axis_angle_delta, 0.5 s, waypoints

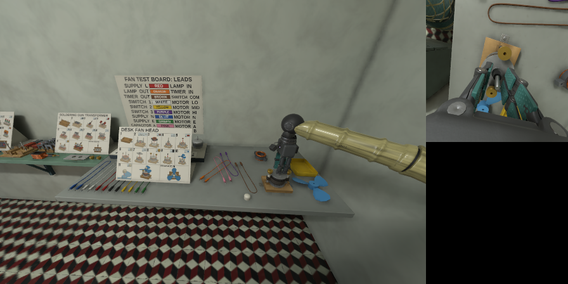R 719 -333 118, 0 0 -100, 100 -6 0, 28. Base. Camera 142 0 557, 89 1 -46, 1 -100 0

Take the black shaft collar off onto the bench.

position: -0.1 0.1 -0.8; rotation: 0.18 -0.82 0.55 0.1; gripper: 0.8
base: 0.0 0.0 0.0
